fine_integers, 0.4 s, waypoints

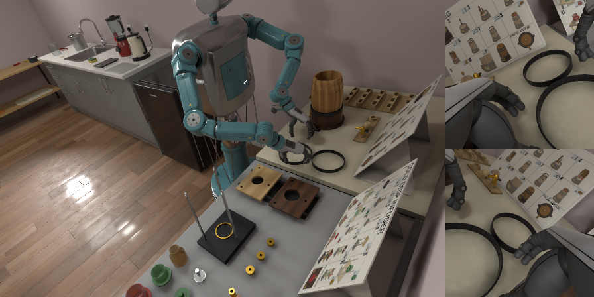R 562 -215 806, -9 19 -98, 91 41 0, 59, tips 15 10 124, 24 84 125, 6 84 125. L 505 -49 806, 5 -20 -98, -97 -25 0, 60, tips 15 -9 124, 23 -84 125, 6 -84 125. Base. Camera 983 -973 1575, -60 53 -60, 76 62 -21
56244,-21507,80623,-16031,-24850,-1707,5948,1516,973,12439,2387,8436,12541,601,8406,12539,50459,-4868,80576,23747,-18409,2493,5997,1485,-895,12393,2350,-8374,12548,629,-8409,12506,0,0,0

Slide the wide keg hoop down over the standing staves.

56078,-21234,79133,-16031,-24854,-1703,5980,1530,938,12440,2384,8503,12540,602,8421,12539,50524,-5138,79159,23760,-18382,2525,6003,1491,-904,12395,2356,-8392,12549,625,-8414,12502,6,4,0
